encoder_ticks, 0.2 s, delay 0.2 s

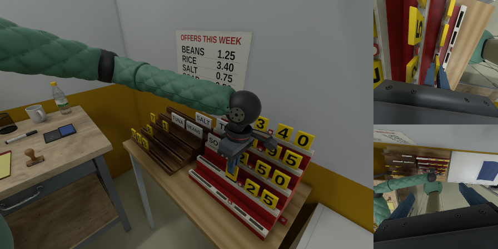R joints 136 48 -108 108 -57 98 -123, 654 -230 678, 0 0 -100, 0 -100 0, 110. L joints 70 12 -96 104 68 -85 -14, 589 -178 77, 0 0 -100, -95 30 0, 7. Torso joints 890. Camera 199 -256 474, 72 45 -53, 51 -86 -3
3597,2597,819,3279,1401,3158,652,110,2842,2189,958,3227,2821,1080,1885,7,890

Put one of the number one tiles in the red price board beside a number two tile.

3597,2597,819,3279,1401,3158,652,110,2836,2188,954,3220,2815,1085,1882,0,890
